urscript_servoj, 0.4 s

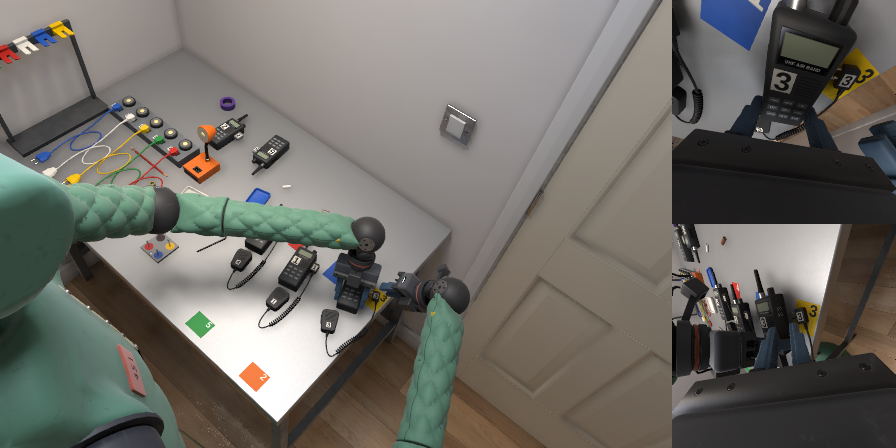R joints 31 19 -40 81 -106 77 3, 767 11 77, -13 69 -71, 40 -62 -68, 17. L joints 34 25 -53 88 -120 95 -100, 690 64 36, -29 -19 -94, 55 -84 0, 58. Torso joints 890. Base. Camera 163 -359 1256, 43 42 -80, 77 -63 9
servoj([0.5324, 0.3301, -0.7060, 1.4126, -1.8424, 1.3402, 0.0577]) # right
rq_move(216) # right
servoj([0.5939, 0.4291, -0.9300, 1.5275, -2.0922, 1.6580, -1.7539]) # left
rq_move(121) # left
set_torso([0.890])
set_base([0.000, 0.000, 0.0000])

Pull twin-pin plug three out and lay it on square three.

servoj([0.5310, 0.3209, -0.6699, 1.3680, -1.7464, 1.3689, 0.0114]) # right
servoj([0.5935, 0.4267, -0.9329, 1.5173, -2.0933, 1.6516, -1.7596]) # left
rq_move(75) # left
set_base([0.000, 0.000, -0.0001])
